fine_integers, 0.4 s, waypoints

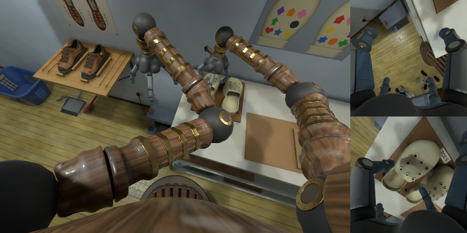R 779 -201 132, 0 0 -100, -26 -96 0, 105, tips 0 -63 179, 144 0 159, 0 62 178, -144 0 159. L 634 126 258, 0 0 -100, 0 -100 0, 195, tips 0 110 179, 110 0 179, 0 -110 179, -110 0 179. Base. Camera 104 -1 856, 48 2 -88, 4 -100 0
77894,-20071,13157,-31103,4186,11,10510,0,-6277,17908,14398,30,15906,-44,6193,17840,-14434,2,15895,63372,12638,25759,31401,-17,-19,19540,0,10969,17886,10983,-1,17879,0,-10982,17880,-10984,-1,17878,0,0,0

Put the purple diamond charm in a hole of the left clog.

77125,-21134,13586,-31135,4045,-30,8541,0,-5088,17869,14587,30,15754,-44,5073,17899,-14454,2,15862,63354,12632,25769,31428,3,-13,19540,0,10969,17886,10983,-1,17879,0,-10982,17880,-10984,-1,17878,-7,-55,1
